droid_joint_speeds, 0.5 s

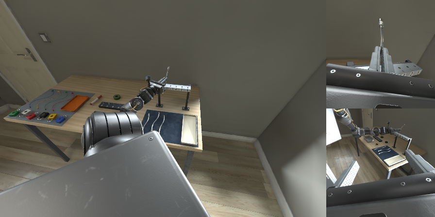R joints 71 38 -56 97 -52 46 -137, 494 -62 1201, -32 93 -16, 88 36 30, 110. L joints -22 42 37 97 1 -4 -131, 460 751 1075, 90 42 14, 42 -91 5, 5. Torso joints 788. Camera 89 75 1491, 35 66 -66, 89 -47 0

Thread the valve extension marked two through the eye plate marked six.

[0.00, 0.00, 0.00, 0.00, 0.00, 0.00, 0.00, 0.00, -0.12, 0.12, 0.01, 0.21, -0.22, -0.69, 0.15, 1.00, 0.000]
